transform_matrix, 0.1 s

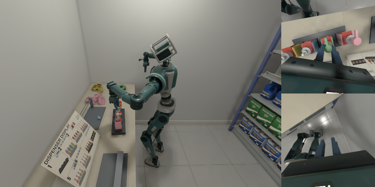R 332 -334 281, 1 0 -100, 18 -98 0, 22. L 305 410 197, -20 -1 -98, -4 100 0, 22. Base. Camera -207 1205 883, 31 -81 -50, -93 -38 4
right matrix: 0.984 0.179 0.006 0.332 0.178 -0.984 0.004 -0.334 0.006 -0.003 -1.000 0.281; gripper: 0.022
left matrix: -0.978 -0.038 -0.205 0.305 -0.037 0.999 -0.012 0.410 0.205 -0.004 -0.979 0.197; gripper: 0.022
base: 0.000 0.000 0.000

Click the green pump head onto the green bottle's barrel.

right matrix: 0.984 0.178 0.004 0.332 0.178 -0.984 0.003 -0.333 0.005 -0.003 -1.000 0.281
left matrix: -0.978 -0.038 -0.207 0.304 -0.036 0.999 -0.014 0.410 0.207 -0.006 -0.978 0.185; gripper: 0.014
